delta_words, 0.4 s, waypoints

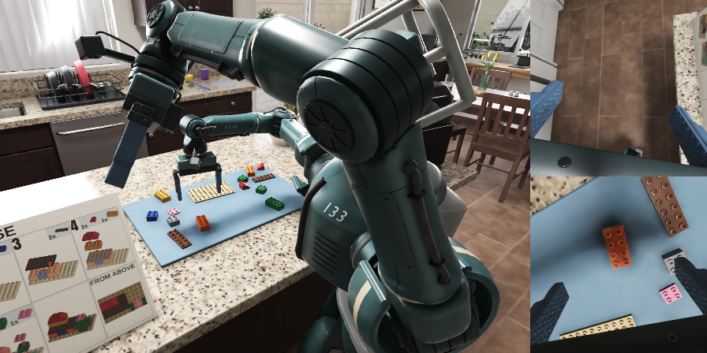R -197 515 895, 1 100 -3, -92 0 -39, 110. L -186 195 382, -32 78 -54, -40 41 82, 110. Base. Camera 646, 0 46 89, 100 -1 0

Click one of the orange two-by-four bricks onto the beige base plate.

R left 4 down 2 near 6 tipaway 2 L right 1 B500500500
